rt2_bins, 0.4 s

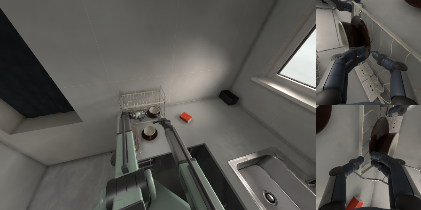R 644 402 88, 52 61 -60, 32 51 80, 15, tips 0 -19 145, 12 13 145, -12 13 146. L 603 535 91, 78 -23 -58, -54 24 -81, 15, tips 0 18 145, 12 -14 146, -12 -14 146. Camera 32 44 891, 65 38 -66, 51 -86 0

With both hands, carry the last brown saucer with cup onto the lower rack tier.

0 116 110 134 107 150 173 221 128 128 128 128 129 128 128 128 128 117 103 146 127 125 100 220 128 129 129 128 127 128 128 128 128
